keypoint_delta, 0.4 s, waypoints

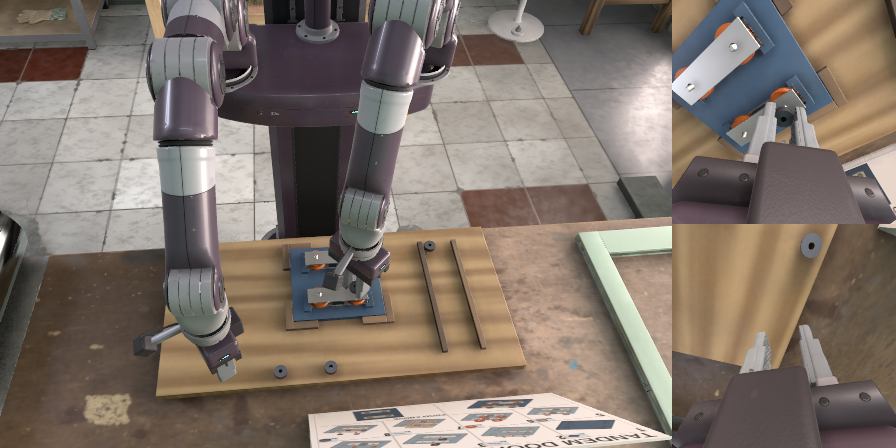R -162 812 352, 0 100 0, 56 0 -83, 35. L 60 825 507, 1 100 0, 75 0 -66, 20. Base. Camera 899, 2 79 62, 100 -3 0

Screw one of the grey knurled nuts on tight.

R500500500 L502505500486501513516501486 B500500500
